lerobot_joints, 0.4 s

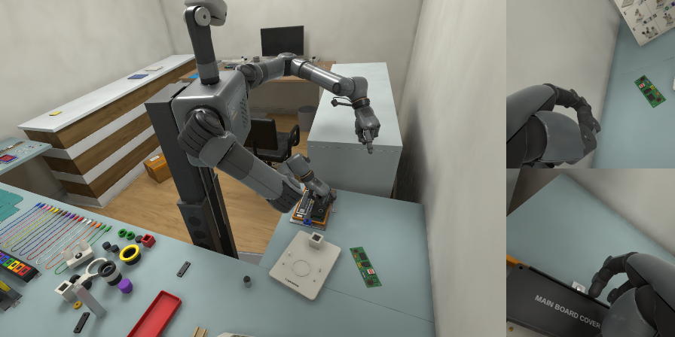R joints 48 9 -100 86 17 -90 129, 406 93 45, -2 0 -100, 92 -39 -2, 30, tips 17 15 110, 27 78 110, 6 45 65, -14 43 57. L joints 55 75 -59 115 96 -45 -22, 563 149 315, 8 -4 -100, -39 92 -7, 0, tips 35 -77 94, 30 -110 121, 6 -40 64, -13 -37 59. Torso joints 792. Base. Camera 386 -788 877, -24 78 -58, 97 20 -12
{"right_j1.pos": 48.3, "right_j2.pos": 9.2, "right_j3.pos": -100.2, "right_j4.pos": 86.4, "right_j5.pos": 16.5, "right_j6.pos": -90.3, "right_j7.pos": 129.0, "right_grip.pos": 32, "right_thumb_x.pos": 16.5, "right_thumb_y.pos": 14.8, "right_thumb_z.pos": 109.7, "right_index_x.pos": 26.8, "right_index_y.pos": 78.3, "right_index_z.pos": 110.3, "right_middle_x.pos": 5.6, "right_middle_y.pos": 45.0, "right_middle_z.pos": 64.9, "right_ring_x.pos": -13.5, "right_ring_y.pos": 42.5, "right_ring_z.pos": 57.5, "left_j1.pos": 55.3, "left_j2.pos": 74.9, "left_j3.pos": -58.8, "left_j4.pos": 114.6, "left_j5.pos": 96.3, "left_j6.pos": -44.7, "left_j7.pos": -22.3, "left_grip.pos": 0, "left_thumb_x.pos": 35.1, "left_thumb_y.pos": -77.3, "left_thumb_z.pos": 94.3, "left_index_x.pos": 29.5, "left_index_y.pos": -109.9, "left_index_z.pos": 120.7, "left_middle_x.pos": 5.6, "left_middle_y.pos": -40.0, "left_middle_z.pos": 64.5, "left_ring_x.pos": -13.0, "left_ring_y.pos": -37.4, "left_ring_z.pos": 59.3, "t1.pos": 791.5, "forward.pos": 0.0, "left.pos": 0.0, "turn_left.pos": 0.0}

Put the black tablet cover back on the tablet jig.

{"right_j1.pos": 47.4, "right_j2.pos": 8.6, "right_j3.pos": -101.1, "right_j4.pos": 84.7, "right_j5.pos": 14.8, "right_j6.pos": -89.3, "right_j7.pos": 130.6, "right_grip.pos": 16, "right_thumb_x.pos": 19.4, "right_thumb_y.pos": 37.8, "right_thumb_z.pos": 102.7, "right_index_x.pos": 24.8, "right_index_y.pos": 56.3, "right_index_z.pos": 101.3, "right_middle_x.pos": 5.6, "right_middle_y.pos": 44.5, "right_middle_z.pos": 64.3, "right_ring_x.pos": -13.5, "right_ring_y.pos": 42.4, "right_ring_z.pos": 57.7, "left_j1.pos": 55.3, "left_j2.pos": 74.9, "left_j3.pos": -58.8, "left_j4.pos": 114.6, "left_j5.pos": 96.3, "left_j6.pos": -44.7, "left_j7.pos": -22.3, "left_grip.pos": 0, "left_thumb_x.pos": 35.2, "left_thumb_y.pos": -77.1, "left_thumb_z.pos": 94.1, "left_index_x.pos": 29.5, "left_index_y.pos": -110.1, "left_index_z.pos": 120.6, "left_middle_x.pos": 5.6, "left_middle_y.pos": -40.0, "left_middle_z.pos": 64.4, "left_ring_x.pos": -12.8, "left_ring_y.pos": -37.4, "left_ring_z.pos": 59.6, "t1.pos": 791.5, "forward.pos": 0.0, "left.pos": 0.0, "turn_left.pos": 0.0}
